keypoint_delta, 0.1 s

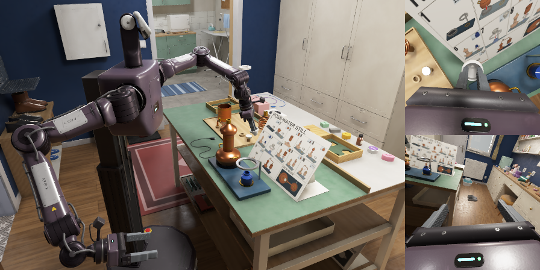R -179 670 616, 94 18 30, 34 -32 -88, 110. L 252 658 1378, 32 95 -1, -25 7 -96, 18. Base. Camera 1634, -1 45 89, 100 3 0

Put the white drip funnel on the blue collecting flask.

R500500500500500500500500500 L500483453496501489501502497 B500500500
